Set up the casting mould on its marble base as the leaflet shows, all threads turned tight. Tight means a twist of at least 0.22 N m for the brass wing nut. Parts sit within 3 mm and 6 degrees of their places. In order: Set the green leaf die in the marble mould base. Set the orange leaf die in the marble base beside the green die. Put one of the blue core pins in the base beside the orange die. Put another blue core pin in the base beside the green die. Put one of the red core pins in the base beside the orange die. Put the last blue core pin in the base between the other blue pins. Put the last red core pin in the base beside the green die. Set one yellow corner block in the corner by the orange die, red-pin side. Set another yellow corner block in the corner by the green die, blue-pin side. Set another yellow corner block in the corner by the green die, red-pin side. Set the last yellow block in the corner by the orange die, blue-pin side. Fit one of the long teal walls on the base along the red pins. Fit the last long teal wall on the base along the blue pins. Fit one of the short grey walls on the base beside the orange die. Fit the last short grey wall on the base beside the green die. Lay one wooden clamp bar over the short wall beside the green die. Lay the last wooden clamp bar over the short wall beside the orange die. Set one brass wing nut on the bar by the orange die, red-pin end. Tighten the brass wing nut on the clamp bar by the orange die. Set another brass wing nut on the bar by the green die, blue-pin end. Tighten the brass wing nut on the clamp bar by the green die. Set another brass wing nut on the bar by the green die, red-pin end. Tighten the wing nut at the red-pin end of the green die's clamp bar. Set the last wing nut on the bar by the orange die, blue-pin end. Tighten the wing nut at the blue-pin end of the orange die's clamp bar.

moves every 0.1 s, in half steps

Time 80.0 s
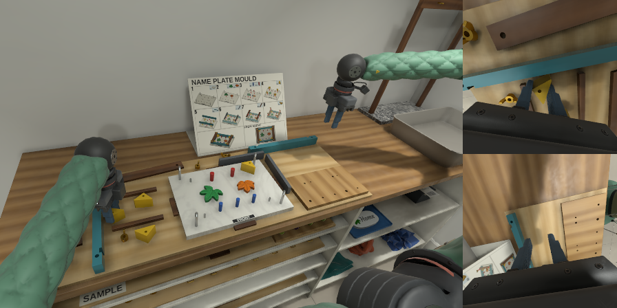C537 R610623463500600500538500408033e735553446 L434658369500600500505500600028e449612243

L513478499499502502500
L527460499499504502500
L555448502500508500500
L581446505500512500500
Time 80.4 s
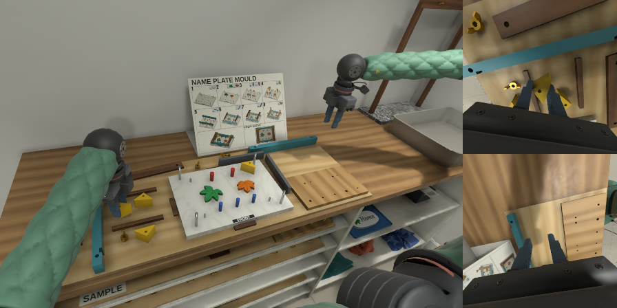C537 R610623463500600500538500408033e735553446 L442651369499600500510500600028e449611244

L598446505500514500500
L604452505499516498500
L609454504499516498500
L607456504500516500500
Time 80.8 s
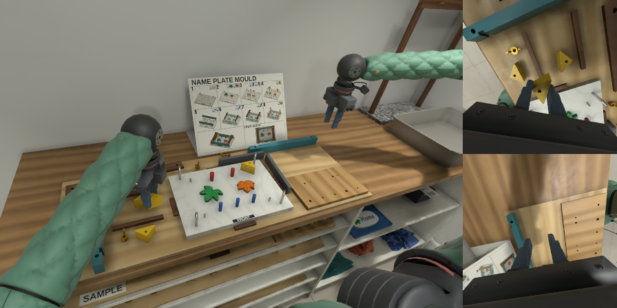C537 R610624463500600500538500408033e735553446 L465641371499600500521500598028e448607247

L609460504500516500500
L611468505501516498500
L612484505501516498500
L610500506501516498500
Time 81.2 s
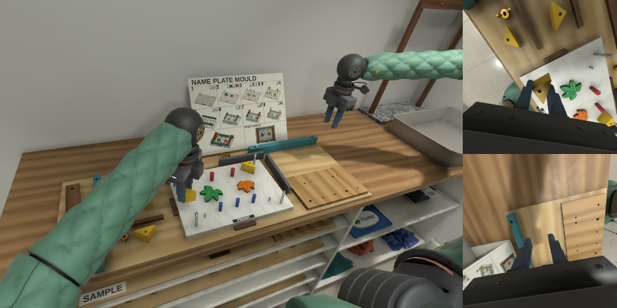C537 R610623463500600500538500408033e735553446 L488636372499600500533500595028e446601253

L590530505501514498500e493470542
L565552503500510500500e494478531
L535552499500506500500
L515542498
